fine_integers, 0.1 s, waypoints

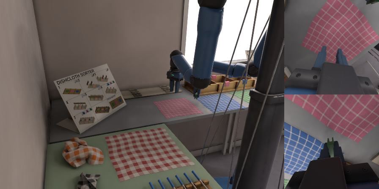R 418 12 55, 1 1 -100, 76 65 1, 15. L 421 185 112, 0 0 -100, -90 -44 0, 30. Base. Camera -774 823 629, 87 -31 -38, -33 -94 0
41819,1234,5522,13104,28465,151,1510,42066,18450,11215,-26616,16623,-42,3010,0,0,0

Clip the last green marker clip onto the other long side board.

42678,-10,7594,13132,28547,-18,44,42043,18441,11266,-26681,16511,-50,3010,-7,16,2
